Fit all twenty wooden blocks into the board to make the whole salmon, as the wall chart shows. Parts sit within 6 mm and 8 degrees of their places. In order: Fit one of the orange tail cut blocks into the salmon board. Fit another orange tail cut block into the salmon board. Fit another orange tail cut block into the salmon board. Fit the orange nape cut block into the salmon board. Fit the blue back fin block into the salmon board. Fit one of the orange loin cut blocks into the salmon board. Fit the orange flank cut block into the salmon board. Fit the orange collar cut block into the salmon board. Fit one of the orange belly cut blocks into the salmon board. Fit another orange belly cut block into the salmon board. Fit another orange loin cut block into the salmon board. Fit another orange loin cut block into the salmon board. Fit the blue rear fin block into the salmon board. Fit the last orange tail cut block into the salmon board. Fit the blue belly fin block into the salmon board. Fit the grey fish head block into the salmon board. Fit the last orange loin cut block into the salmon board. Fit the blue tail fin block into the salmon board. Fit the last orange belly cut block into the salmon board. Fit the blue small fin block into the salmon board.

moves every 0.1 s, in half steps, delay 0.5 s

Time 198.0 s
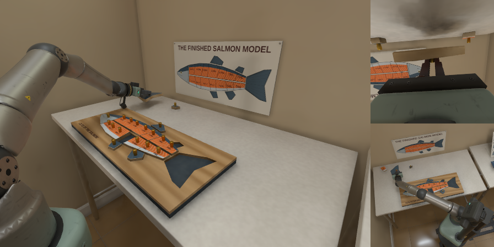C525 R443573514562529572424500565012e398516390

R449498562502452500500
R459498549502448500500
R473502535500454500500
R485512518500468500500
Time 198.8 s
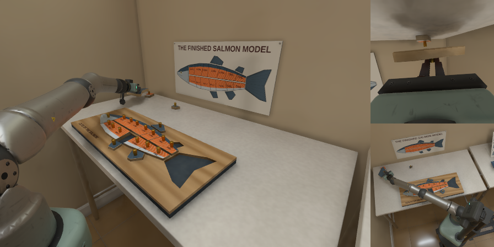C525 R421574540524529592403500525012e410542397

hold
hold
hold
R504500501
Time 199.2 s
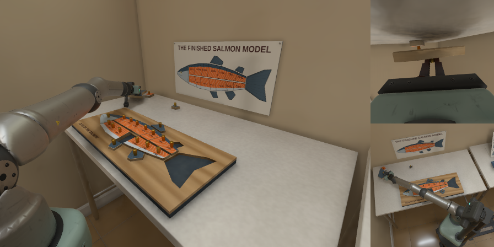C525 R419578542513529595401500513012e413546397

R508500499
R512500500
R510498499502502500500
R510500499500504500500
R508500499500506500500
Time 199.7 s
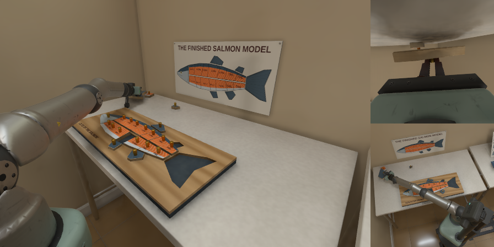C525 R420579542512529595401500513012e414547397

R517498496500510500500
R519500494500514500500
R523498491500520500500
R528500490500522500500
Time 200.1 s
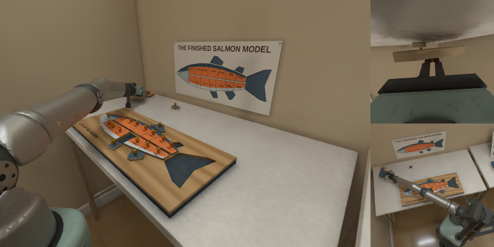C525 R422579542513529595401500513012e415547397

R528498490500520500500
R524500489500518500500
R520500489500516500500
R515498490502512500500
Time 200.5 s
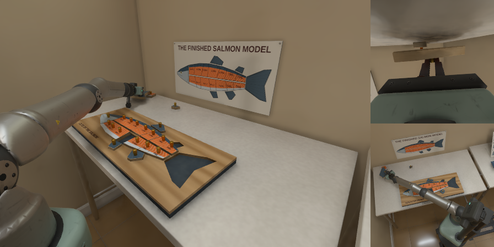C525 R425579541519529594402500520012e414547397

R513498494500508498500
R509500495500506500500
hold
hold
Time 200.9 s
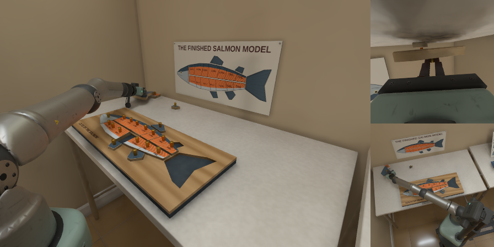C525 R431579539533529590406500535012e413547397

hold
R501498504500496500500
R503498506500490500500
R511500510500486500500
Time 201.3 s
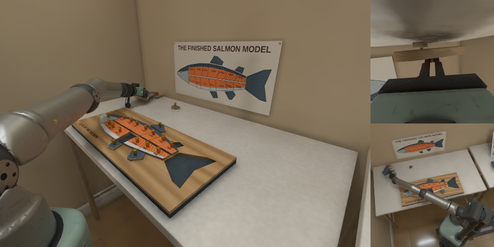C525 R434579537540529587409500541012e412547397

R515498512500482500500
R517500510500484500500
R515498506
R510500501
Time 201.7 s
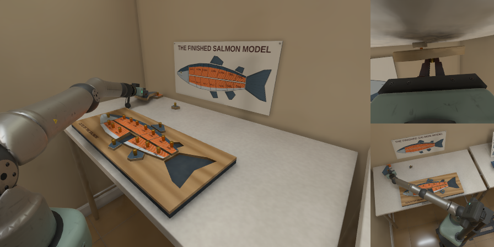C525 R434579538539529588409499541012e412547397

R510500497500504500500
R513498494500512500500
R517498490500518500500
R522500483500524500500
